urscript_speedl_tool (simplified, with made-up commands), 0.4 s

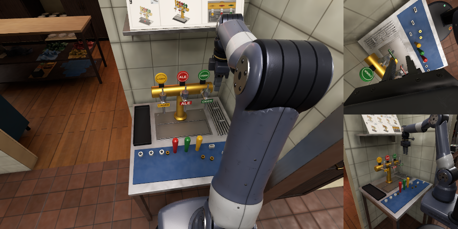R 186 396 528, 4 100 1, -12 2 -99, 30. Base. Head -8 47. Camera 756, 0 74 68, 100 0 0

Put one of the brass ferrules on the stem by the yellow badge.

speedl(in_tool([-0.131, 0.139, 0.085, 0.04, 0.15, -0.42]), a=5)
rq_move(186)
set_base([0.000, 0.000, 0.000])
set_head([0.00, 0.00])
